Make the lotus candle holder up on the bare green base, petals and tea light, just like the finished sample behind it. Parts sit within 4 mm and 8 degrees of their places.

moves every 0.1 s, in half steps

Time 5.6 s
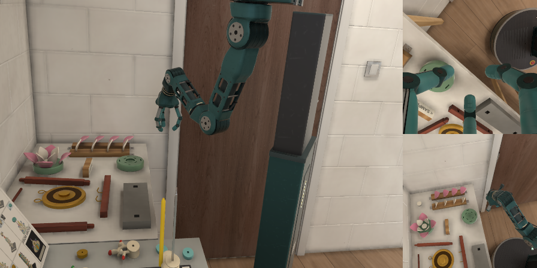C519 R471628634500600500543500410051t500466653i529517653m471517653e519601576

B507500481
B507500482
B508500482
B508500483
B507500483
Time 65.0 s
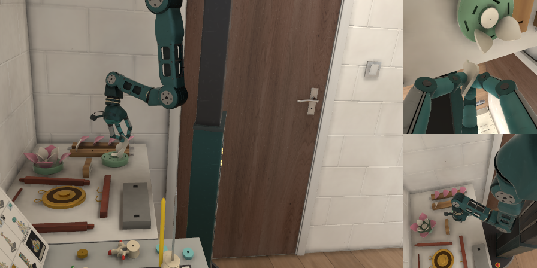C519 R428639621528593524547464581000t500487652i505503651m495503652e479584592

R462500517499496498500
R441500524499494498500
R430500529500492497500
R434500528500492497500
R453498519500494500500
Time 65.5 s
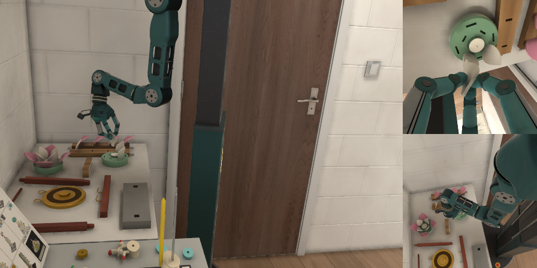C519 R413639627529592526541464583000t500487652i505503651m495503652e465585599

R474498512
hold
R498500501
hold
hold
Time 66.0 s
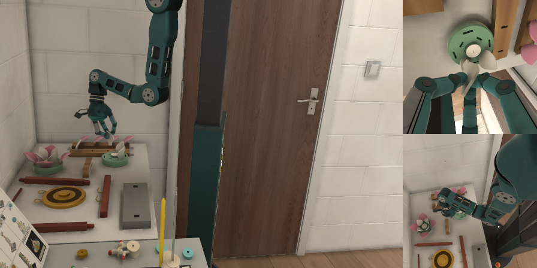C519 R411639628528592526541464584000t500487652i505503651m495503652e461584600

R500510500
R501522502
R501540504
R502556506499502498500
R501554504
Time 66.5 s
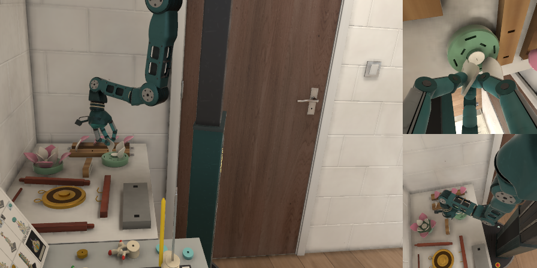C519 R411649629530592525541464584000t500487652i505503651m495503652e461584601

R500540503
R498526501501500502500
R500518500
hold
R500502500
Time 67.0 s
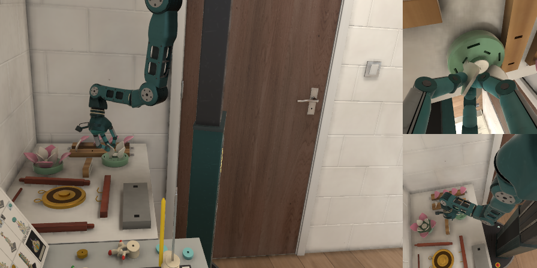C519 R411654629529592525542464583000t500487652i505503651m495503652e460584601

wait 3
R500500500
R500504500
R500508500
R499510498
R499510498
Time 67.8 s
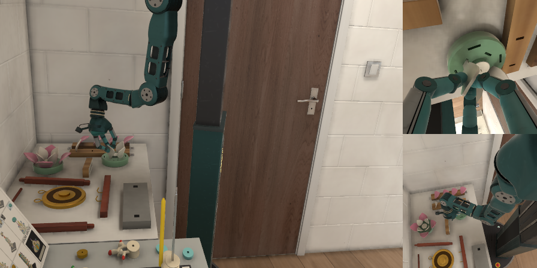C519 R411656629529592525542464583000t500487652i505503651m495503652e460584601

R500510500
R500510500
R500510500
R500510500
hold
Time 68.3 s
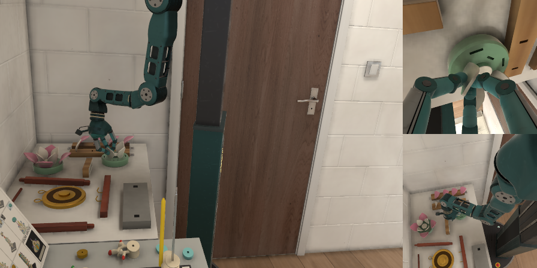C519 R411658629529592525542464583000t500487652i505503651m495503652e459584601

R500502500
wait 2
Rt500529480i469482469m533481467
Rt500517490i483490485m518489484
Rt500501499i503502499m498501498
Rt500495501i510506502m490506501
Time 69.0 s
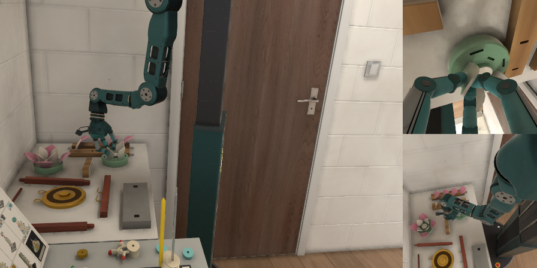C519 R411659629529592525542464583002t500486652i506503650m494504651e459584601

Rt500495501
Ri510506503m492505502
hold
Rt500500499i502501501m499501501
R500500500t500501500i499500500
Rm501500500
hold
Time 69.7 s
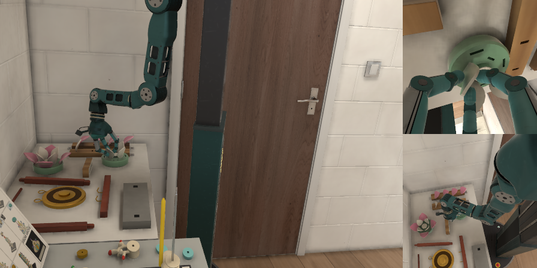C519 R411659629529592525542464583020t500482653i516509653m484509653e459584601

hold
R497492497
R496482493
R493466485
R492454481500504500500t500498500i501501500m498501500
R492458488497516503500t500492500i506504500m493504500
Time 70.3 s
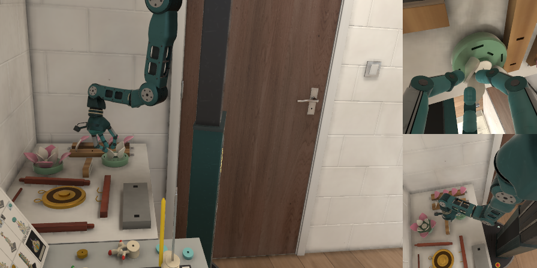C519 R409652627529592525543464583020t500482653i516509653m484509653e460584601

R499470498494530505500t500487500i511506500m489506500
R505484512491550511500t500484500i514508500m486508500
R510494521490564516500t500483500i516509500m485509500
R514498525493572519500t500483500i516509500m484509500
R515498524496574520500t500483500i516509500m484509500
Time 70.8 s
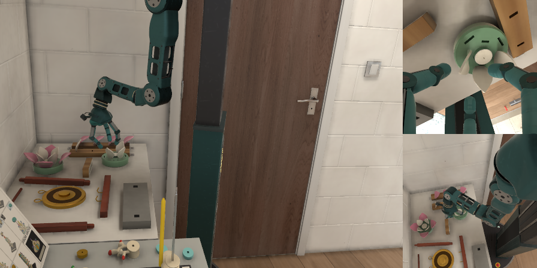C519 R411648629525597505579476556065t500458653i535520653m465520653e465585599

R514498522500574521500t500483500i516509500m484509500
R514498522503574521500t500482500i516509500m484509500
R514500522505574522500t500482499i516509499m484509499
R514500522508574519500t500484499i515508499m485508499
R514498520510568518500
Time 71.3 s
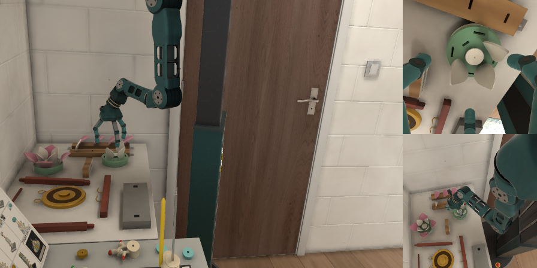C519 R414648635506600496599494491121t500430652i559534653m441534653e475584590

R512498516510560515500m495503500
R506500510508542509500t500499500
R502500506507524505500
hold
hold
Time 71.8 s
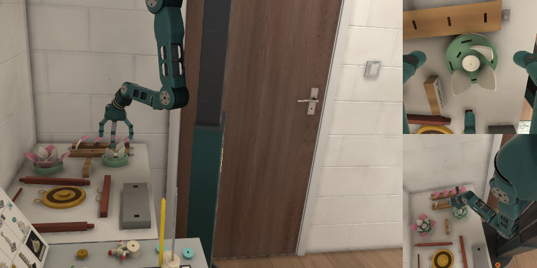C519 R415648637497600501591504459132t500426652i564537652m436537652e481583585

R500500500500500500500
hold
R500502500
R502514499
R502530499
R500544500
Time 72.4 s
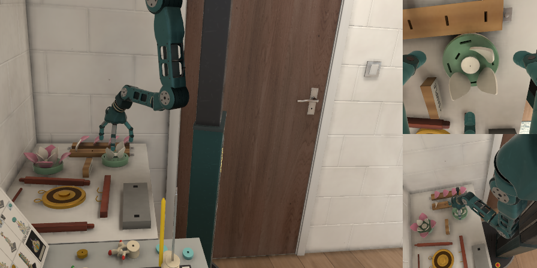C519 R415652637497600501591503459132t500426652i564537652m436537652e481583585

R498554501
R500558500
R502558499
R500550500
R500540500
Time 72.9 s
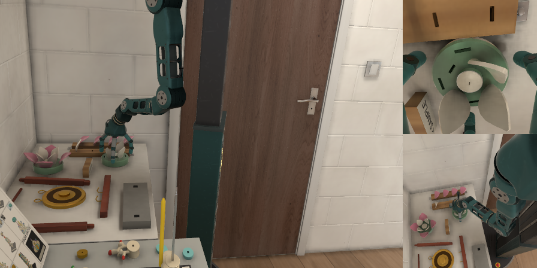C519 R415666637497600501591503459132t500426652i564537652m436537653e478583588

R500530500
R500522500
R500512500
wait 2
Rt500504500i497498500m502499500
Rt500510500i493496500m507496500
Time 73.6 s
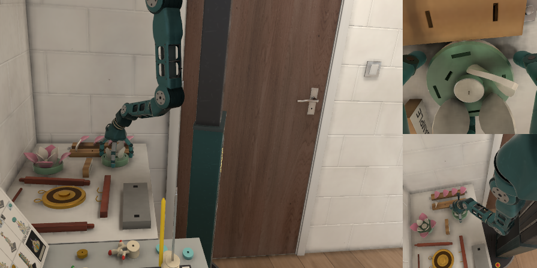C519 R415670637497600501591504459130t500427652i563537652m436537653e477584589

Rt500512500i489494500m510494500
Rt500509500i490494500m510494500
Rt500495500i495497500m504498500
Rt500499501i494496501m506497501
Rt500510501i482490500m517490500
Rt500521501i470483498m529483498
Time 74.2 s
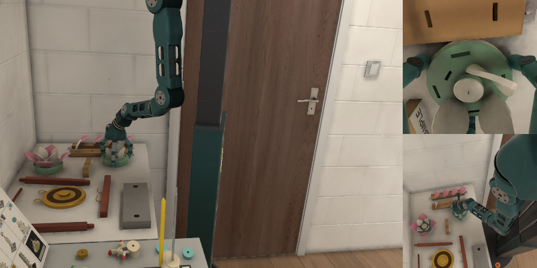C519 R415670637497600501591504459113t500433653i555532652m444532653e477584589

Rt500522500i468481496m532482496
hold
hold
Rm531482497
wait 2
R500496500
R502492496
R504490489500496500500
R507488481500490500500
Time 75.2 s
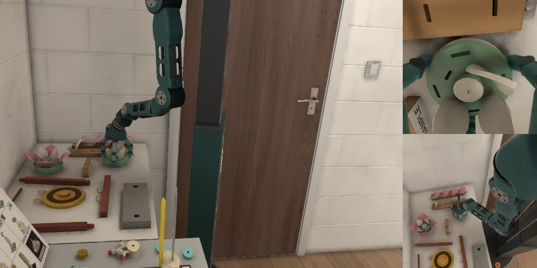C519 R416670636497600501592503461111t500434653i555532652m445531653e478584588

R512488474500484500500
R518488466500478500500
R517492464501476502500
R512498468500476500500
R510500478500482500500
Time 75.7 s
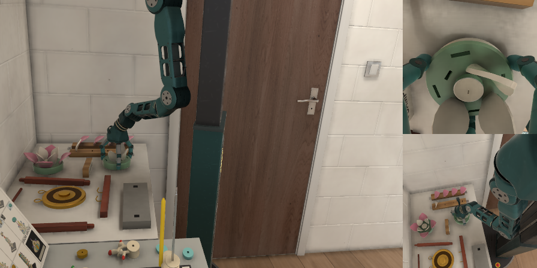C519 R420669628497600501598503480111t500434653i555532652m445531653e482582584

R507502486498488501500
R505502493498494501500
R502500499
hold
hold
R500502500t500511501i483491500m516491500
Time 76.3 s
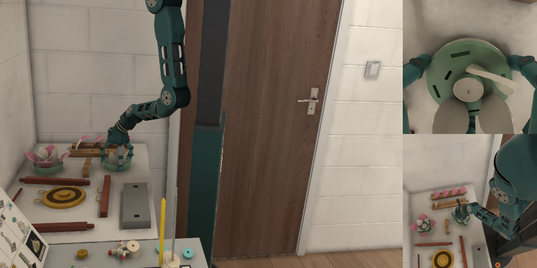C519 R420670626497600500599503483111t500434653i555532652m445532653e483582583

Rt500501500i500500501m500500501
Rt500499500i501500500m499500500
Rt500498500i501501500m499500500
Rt500498500i501501500m499501500
Rt500498500i502501500m499501500
Rt500493500i507504500m493504500
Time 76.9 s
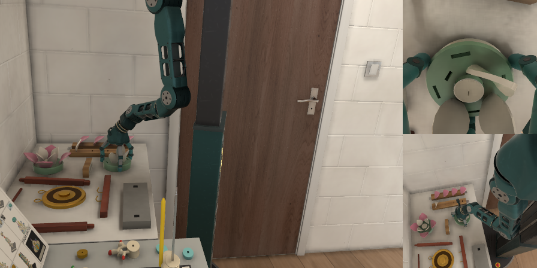C519 R420670626496600500599504483118t500431653i558533653m442533653e483582584

Rm493504500
hold
Rt500500499
hold
hold
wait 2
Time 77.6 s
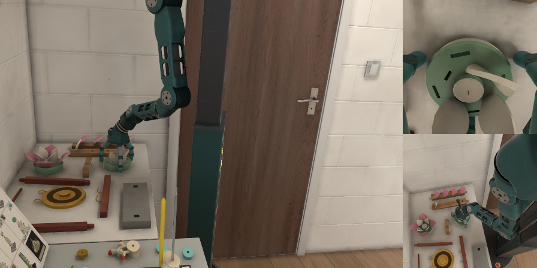C519 R420670626496600500599504483131t500426652i564537653m436537653e483582583

R500488500
R500474500
R498460501499498496500
R498452501498498489500
R497446500497500481500
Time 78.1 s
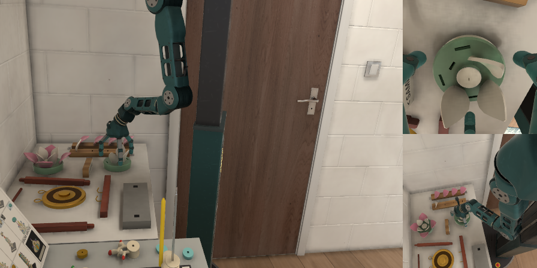C519 R420663626500600500599500484131t500426652i564537653m436537653e484582583

R497442500497502479500
R497446503497500479500
R498452501497500481500
R500466500
R498476501t500504501i498499500m501499500
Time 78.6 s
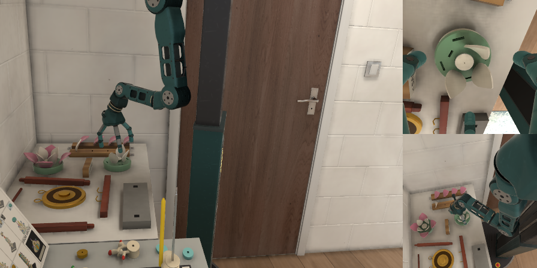C519 R420649626516599498597484484131t500426652i564537653m436537653e483583587

R497480500499496498500t500510501i493496500m506496500
R494478502499488498500t500512500i490494500m509495499
R487486506499470498500i490494500m509495500
R478496511500454497500t500505500i490494500m510494500
R471502515500440494500t500503500i490494500m510494500
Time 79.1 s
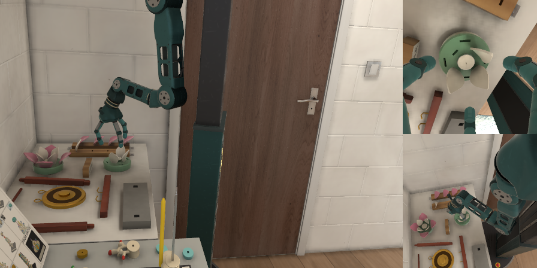C519 R417646628518598502598482509102t500439653i550529653m448530653e479583589

R467502517500430494500t500504500i490494500m510494500
R465500517500426497500t500507500i490494500m510494500
R466500516500426497500t500508500i490494500m510494500
R467502517502426496500t500508500i490494500m510494500
R467502517502426496500t500509500i489494500m510494500
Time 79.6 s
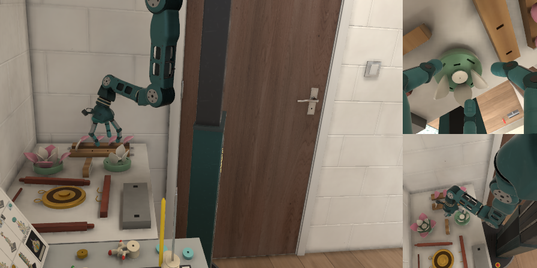C519 R408646633516597516570478568072t500450653i535520653m464521653e467585598

R467502517503426497500t500512500i489494500m511494500
R467500517504426499500t500512500i489494500m511494500
R467500517504426499500t500512500i489494500m511494500
R467500517504426499500t500512500i495497500m506496500
R469502519506428500500t500512500i496498500m505497500
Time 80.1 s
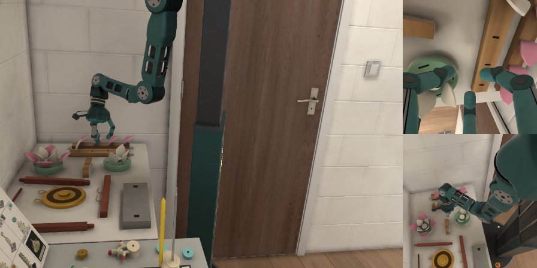C519 R399647638503596526511473596038t500469653i521512653m478513653e457584604

R469502519507428502500t500503499i495497498m505497498
R469502519507426502500t500513495i481489491m519489491
R467500517508426503500t500505500i499500500m501499500
R467500517508426503500t500502501
R467500520508426503500t500499501i503502502m498501502
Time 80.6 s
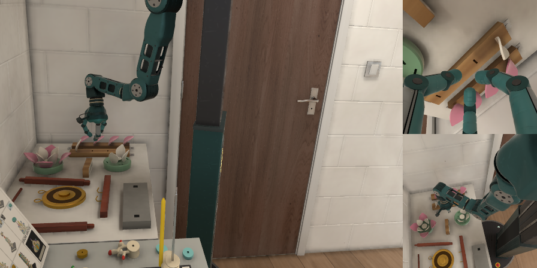C519 R390647643481594528450466580024t500478652i516510652m483510652e450582608

R467502520507426502500t500500501i504502502m496502502
R467502520505426503500
R467502520504424502500i503502501m497502501
R467500520503424500500
R467500520502426499500
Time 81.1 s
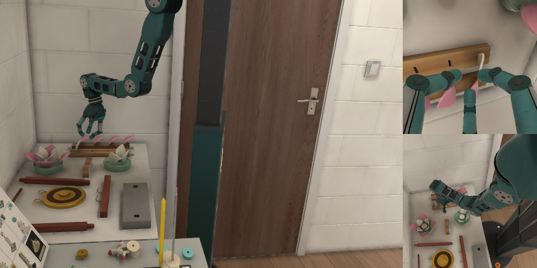C519 R381647648465593512412463529027t500478653i519511653m481511653e443580612

R469502519500428500500
R473502518500434503500
R476502515500442503500
R481506508501462502500
R484512503501480502500
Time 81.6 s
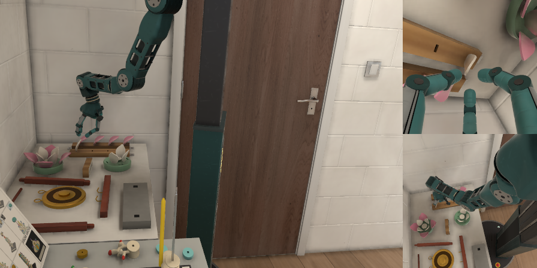C519 R375649651463593494409462485027t500478653i519511653m481511653e436576618

R490516498500492500500
R493514498
R497508500
hold
R500500500
hold
R499502498
